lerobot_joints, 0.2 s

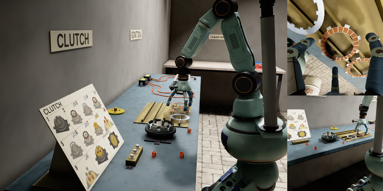R joints 24 7 135 7 32 45, 273 -133 48, -2 1 -100, 27 -96 -1, 122, tips 0 -62 147, 73 42 145, -53 31 147. Torso joints 249. Base. Camera 290 1419 476, 13 -96 -24, -99 -14 3
{"j1.pos": 24.4, "j2.pos": 6.5, "j3.pos": 134.9, "j4.pos": 6.6, "j5.pos": 31.9, "j6.pos": 44.5, "grip.pos": 86, "thumb_x.pos": 0.0, "thumb_y.pos": -61.7, "thumb_z.pos": 147.0, "index_x.pos": 72.9, "index_y.pos": 41.9, "index_z.pos": 145.5, "middle_x.pos": -53.2, "middle_y.pos": 30.6, "middle_z.pos": 146.9, "t1.pos": 248.8, "forward.pos": 0.0, "left.pos": 0.0, "turn_left.pos": 0.0}

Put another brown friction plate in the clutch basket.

{"j1.pos": 24.3, "j2.pos": 9.1, "j3.pos": 136.0, "j4.pos": 7.3, "j5.pos": 28.3, "j6.pos": 43.8, "grip.pos": 86, "thumb_x.pos": 0.0, "thumb_y.pos": -61.6, "thumb_z.pos": 147.0, "index_x.pos": 72.9, "index_y.pos": 41.7, "index_z.pos": 145.3, "middle_x.pos": -53.6, "middle_y.pos": 30.7, "middle_z.pos": 146.9, "t1.pos": 248.8, "forward.pos": 0.0, "left.pos": 0.0, "turn_left.pos": 0.0}
